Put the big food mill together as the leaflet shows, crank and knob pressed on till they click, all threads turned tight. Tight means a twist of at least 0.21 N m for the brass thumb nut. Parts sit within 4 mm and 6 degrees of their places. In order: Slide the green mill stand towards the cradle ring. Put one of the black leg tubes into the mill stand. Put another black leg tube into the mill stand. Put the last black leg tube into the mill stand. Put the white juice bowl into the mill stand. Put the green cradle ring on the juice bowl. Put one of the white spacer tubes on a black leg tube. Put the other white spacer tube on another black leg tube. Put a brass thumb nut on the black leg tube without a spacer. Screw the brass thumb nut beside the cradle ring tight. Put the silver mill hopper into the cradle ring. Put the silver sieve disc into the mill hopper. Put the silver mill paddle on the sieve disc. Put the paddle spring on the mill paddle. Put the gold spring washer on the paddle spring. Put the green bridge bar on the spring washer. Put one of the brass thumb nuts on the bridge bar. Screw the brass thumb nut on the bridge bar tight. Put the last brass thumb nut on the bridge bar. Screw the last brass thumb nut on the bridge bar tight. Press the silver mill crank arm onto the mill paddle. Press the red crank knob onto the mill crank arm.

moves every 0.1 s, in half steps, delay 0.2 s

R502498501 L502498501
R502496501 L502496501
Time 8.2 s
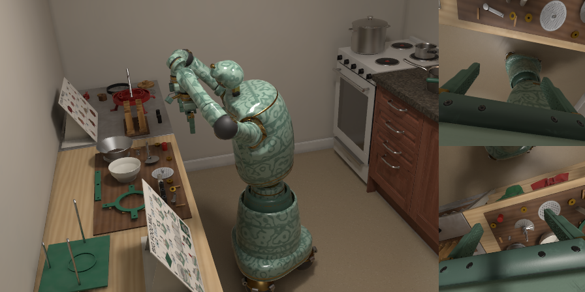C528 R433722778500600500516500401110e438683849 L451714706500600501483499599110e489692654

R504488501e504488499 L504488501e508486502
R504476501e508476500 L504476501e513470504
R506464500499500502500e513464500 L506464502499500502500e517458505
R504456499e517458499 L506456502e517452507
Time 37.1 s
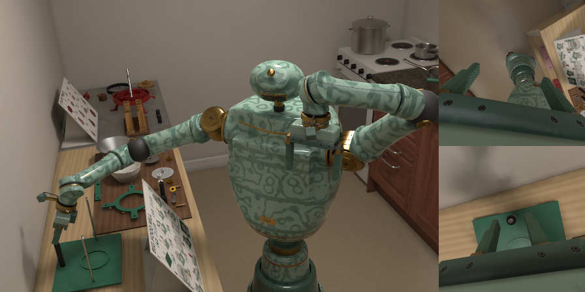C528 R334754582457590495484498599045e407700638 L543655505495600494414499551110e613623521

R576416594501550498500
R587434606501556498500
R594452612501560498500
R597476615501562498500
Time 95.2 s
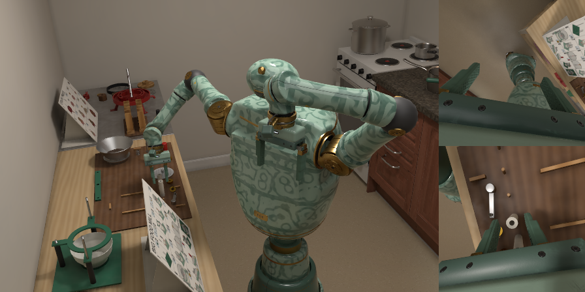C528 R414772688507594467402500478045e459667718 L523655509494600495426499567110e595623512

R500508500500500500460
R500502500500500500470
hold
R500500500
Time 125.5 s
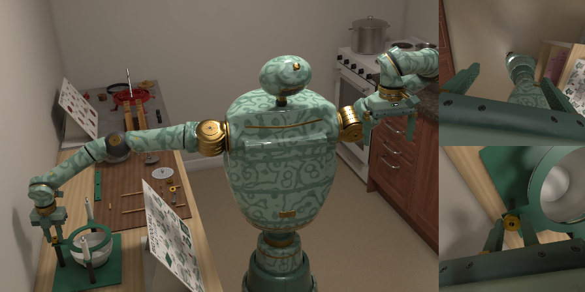C528 R333758581498600501600502501029e397678605 L601655541500600493401499490110e647623595

R502502501501612498500
R502502501500610500500
R502502501500602500500
R502502501500566500500
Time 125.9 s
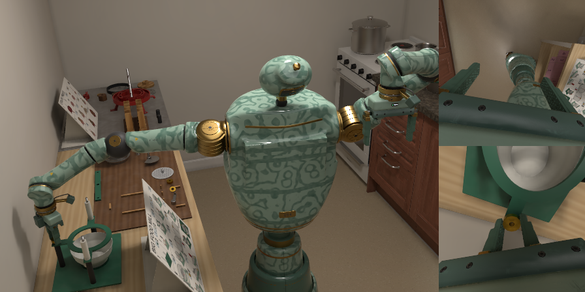C528 R333758581498600502563502422029e397678604 L601655541500600493401499490110e647623595

R502502499500526500500
hold
hold
R502500501499452498510
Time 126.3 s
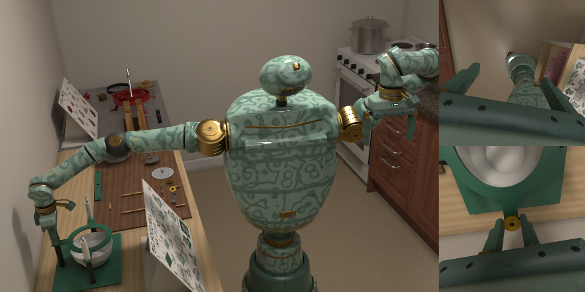C528 R333758581498600502528502404029e397678604 L601655541500600493401499490110e647623595

R502500501501404498508
R502498501500384500500
R502498501500384500500
R499498502500384500500e498504508
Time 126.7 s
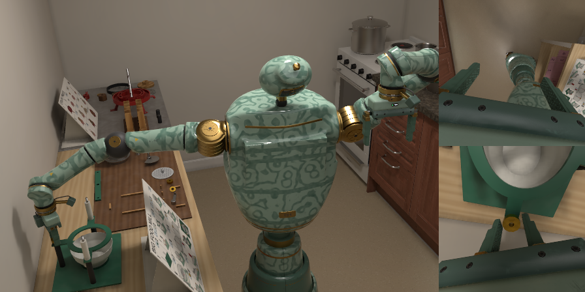C528 R333758581499600502566502425037e398678603 L601655541500600493401499490110e647623595

R500498500500382500500
R500500500500384500500
R499500502500384500500
R500500500500384500500
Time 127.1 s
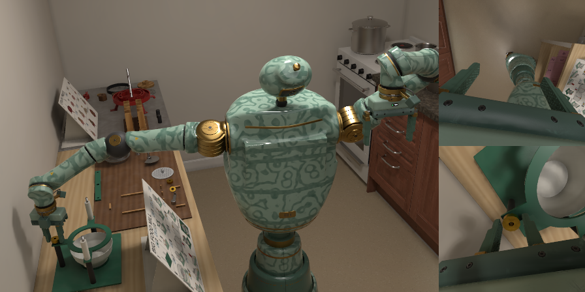C528 R333758581499600501600501501037e398679605 L601655541500600493401499490110e647623595

R500498500500398500480
R500500500500476500500
R500500500500562500500
R500500500500606500500
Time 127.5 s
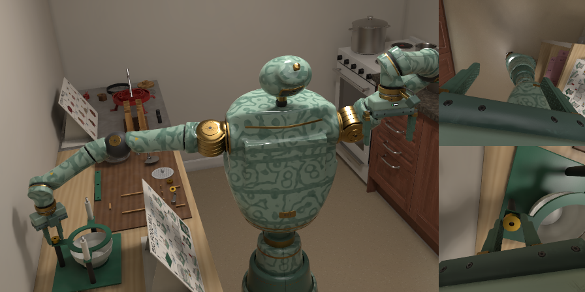C528 R333758581499600501574500568027e397678604 L601655541500600493401499490110e647623595

R500500500500616500500e498502506
R502500501500616500500
R502500501500614500500
R502500501500614500500
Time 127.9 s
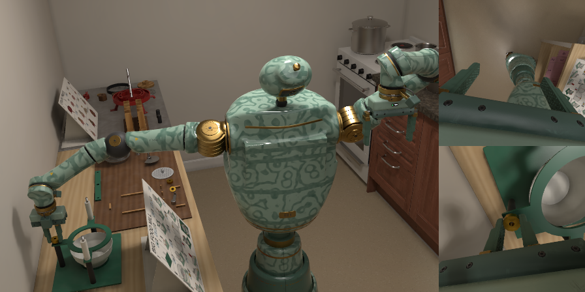C528 R333758581499600501600501500027e397678604 L601655541500600493401499490110e647623595

R502500501500616500500
R502500501500616500500
R502500501500600500510
R502500501500522500500
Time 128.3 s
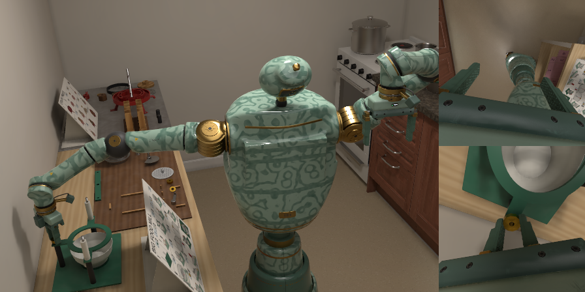C528 R333758581499600501567502425027e397678604 L601655541500600493401499490110e647623595

R502500501500438500500
R499498502500394500500e498504508
R499498502500384500500
R500500500500384500500
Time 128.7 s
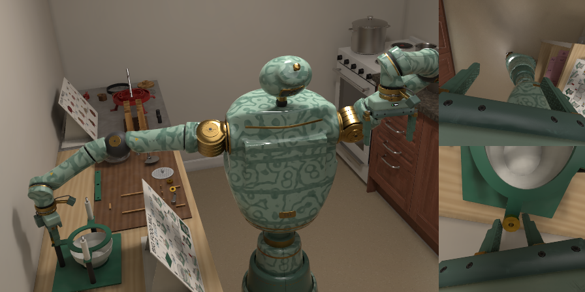C528 R333758581499600501568502426037e398678604 L601655541500600493401499490110e647623595

R500500500500386500500
R501500498500386500500
R500500500500386500500
R501500502500384500500
